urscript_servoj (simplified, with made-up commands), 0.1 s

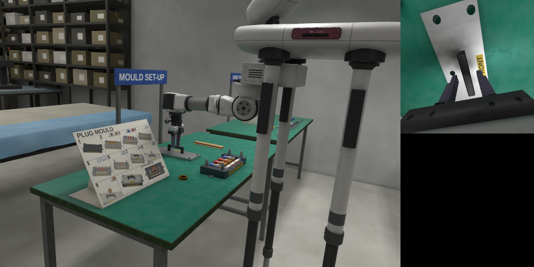R joints -7 88 102 72 88 78 114, 778 -298 64, 0 0 -100, 2 -100 0, 43. Torso joints 682. Base. Camera -156 1115 523, 47 -86 -22, -87 -49 6
servoj([-0.1195, 1.5354, 1.7801, 1.2635, 1.5363, 1.3607, 1.9822])
rq_move(156)
set_torso([0.682])
set_base([0.000, 0.000, 0.0000])

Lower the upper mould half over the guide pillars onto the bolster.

servoj([-0.1155, 1.5163, 1.7930, 1.2539, 1.5498, 1.3417, 1.9835])
set_base([0.000, 0.000, -0.0001])
